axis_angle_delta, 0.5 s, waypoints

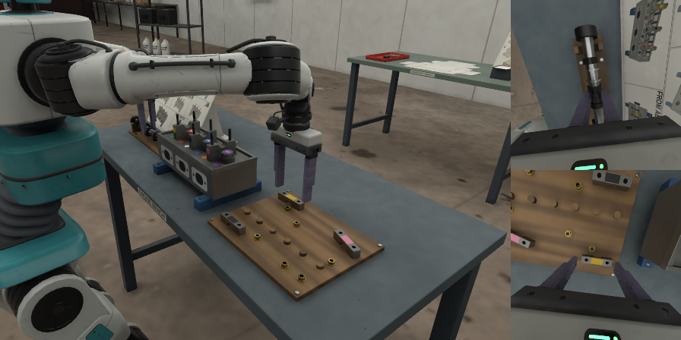R 498 -337 45, 0 -1 -100, 13 99 -1, 90. L 494 345 29, 0 0 -100, 99 -15 0, 24. Base. Camera -178 -865 504, 65 63 -43, 70 -71 1

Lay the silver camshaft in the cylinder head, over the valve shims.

right position: 0.0 0.0 0.0; rotation: -0.09 -0.65 0.76 0.2
left position: -0.2 -1.3 17.6; gripper: 0.0
